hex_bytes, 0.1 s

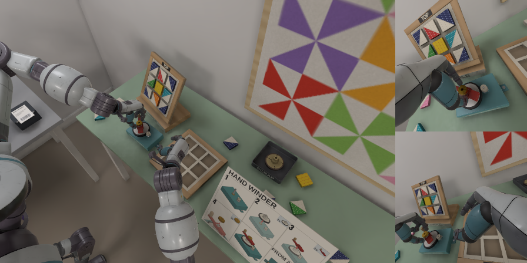R -150 919 594, -51 57 64, 78 0 62, 28, tips 21 24 153, 22 91 155, 9 54 92. L -317 993 771, 1 100 -2, -54 -1 -84, 19, tips 21 -30 153, 23 -85 155, 9 -54 93. Base. Camera 1099, -2 81 58, 100 2 0

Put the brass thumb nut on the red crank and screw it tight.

800800800800800800C428008008008008008008008008008008068088027FA6A3E5B8007E680080081C800800800800800800800
